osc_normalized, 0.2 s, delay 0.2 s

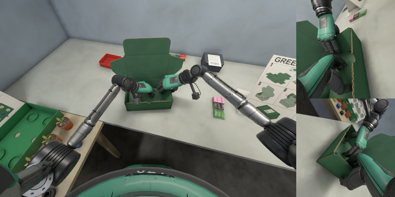R 531 -93 38, 30 4 -95, -4 100 3, 34, tips 16 25 124, 21 75 125, 4 73 125, -12 71 122, -28 90 109. L 492 27 17, 6 3 -100, -51 86 -1, 56, tips 14 -13 124, 21 -84 125, 4 -82 125, -12 -83 121, -28 -86 109. Base. Head 1 51. Camera 101 2 569, 58 2 -81, 2 -100 0

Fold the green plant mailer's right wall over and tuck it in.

[0.007, -0.009, -0.017, 0.001, 0.024, 0.003, 0.46, 0.001, 0.009, 0.000, 0.000, -0.009, 0.000, 0.000, -0.008, 0.000, 0.000, 0.000, 0.000, 0.000, 0.000, 0.000, 0.000, 0.000, 0.000, 0.000, 0.000, 0.000, -0.17, 0.000, 0.000, 0.000, 0.000, 0.000, 0.000, 0.000, 0.000, 0.000, 0.000, 0.000, 0.000, 0.000, 0.000, 0.000, 0.000, 0.000, 0.000, 0.000, 0.000]
